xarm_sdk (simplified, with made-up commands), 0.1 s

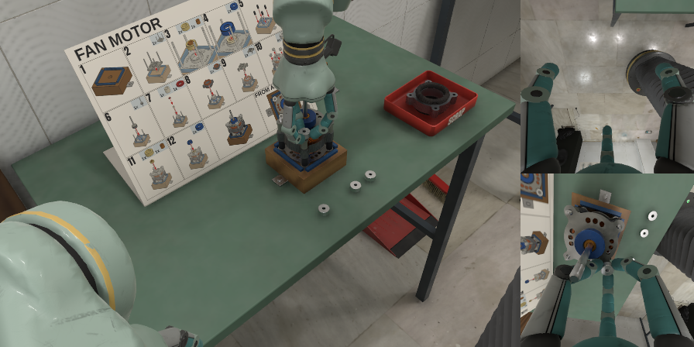R 563 -230 126, 0 0 -100, -70 71 0, 15, tips 0 -15 147, 14 8 147, -12 9 146. L 539 290 231, 0 0 -100, 0 -100 0, 142, tips 0 82 147, 71 -41 147, -71 -41 147. Base. Camera 377 362 676, 29 -63 -72, -93 -35 -7
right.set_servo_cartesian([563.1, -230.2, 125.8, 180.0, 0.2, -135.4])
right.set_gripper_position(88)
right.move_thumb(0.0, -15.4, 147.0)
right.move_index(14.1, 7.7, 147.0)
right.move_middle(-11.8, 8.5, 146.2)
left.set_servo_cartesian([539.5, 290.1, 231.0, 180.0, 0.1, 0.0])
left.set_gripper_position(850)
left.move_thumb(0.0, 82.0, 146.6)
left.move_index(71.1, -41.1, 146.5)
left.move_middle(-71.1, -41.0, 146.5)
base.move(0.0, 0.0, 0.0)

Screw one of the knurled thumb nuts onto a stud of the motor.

right.set_servo_cartesian([562.9, -230.2, 126.5, 179.9, 0.2, -129.9])
right.set_gripper_position(107)
right.move_thumb(0.0, -17.4, 147.0)
right.move_index(16.1, 8.7, 147.0)
right.move_middle(-13.8, 9.5, 146.2)
left.set_servo_cartesian([539.2, 290.2, 231.2, 180.0, 0.0, 0.0])
base.move(0.1, 0.1, 0.0)
